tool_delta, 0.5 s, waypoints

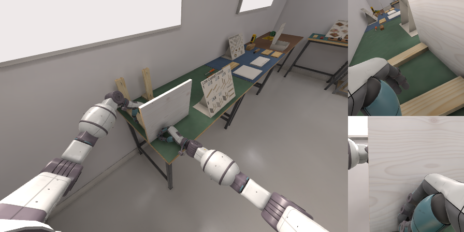R -97 711 503, -83 53 20, -20 -60 77, 0, tips 22 45 153, 33 60 153, 7 53 148. L -236 678 639, 12 99 -12, -71 0 -70, 75, tips 21 -10 153, 34 -106 155, 9 -106 154. Base. Head 2 46. Camera 1538, 0 72 70, 100 0 0

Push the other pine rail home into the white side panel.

R498509514501500501500t499502499i501502501m500512506 L501500500500500500501t499500500i500500500m501500500 B500500500
